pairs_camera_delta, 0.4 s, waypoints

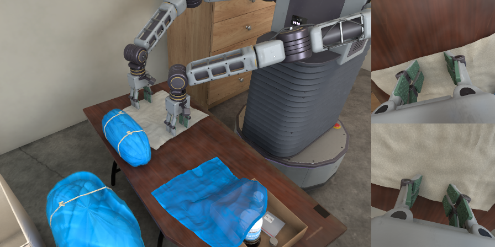R -202 -104 1241, 0 78 63, -71 45 -54, 61. L -33 11 1099, -3 75 66, -72 44 -53, 60. Camera 724, 0 -77 -63

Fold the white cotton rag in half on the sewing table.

R: position x=+1 y=+1 z=+1 rotation rx=+0.1 ry=+0.1 rz=-0.1 grip=-14 | L: position x=+1 y=+0 z=+1 rotation rx=+0.4 ry=-0.1 rz=+0.1 grip=-13
